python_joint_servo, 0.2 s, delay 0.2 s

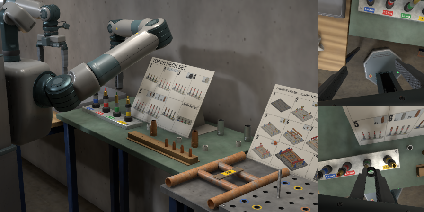R joints 118 27 -104 101 -66 86 -75, 571 -101 171, -1 -1 -100, -57 -82 1, 21. L joints 135 34 -99 128 129 -82 87, 384 121 241, 0 0 -100, 0 -100 0, 128. Torso joints 603. Base. Camera -1234 -1517 757, 80 53 -29, 55 -83 -1
right.servo_j([2.059, 0.470, -1.813, 1.763, -1.149, 1.494, -1.309])
right.gripper.move(0.021)
left.servo_j([2.350, 0.599, -1.733, 2.226, 2.256, -1.438, 1.526])
left.gripper.move(0.128)
torso.move(0.603)
base.move(0.000, 0.000, 0.000)

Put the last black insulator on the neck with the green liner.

right.servo_j([2.047, 0.437, -1.811, 1.763, -1.161, 1.471, -1.291])
right.gripper.move(0.017)
left.servo_j([2.351, 0.600, -1.732, 2.226, 2.257, -1.438, 1.526])
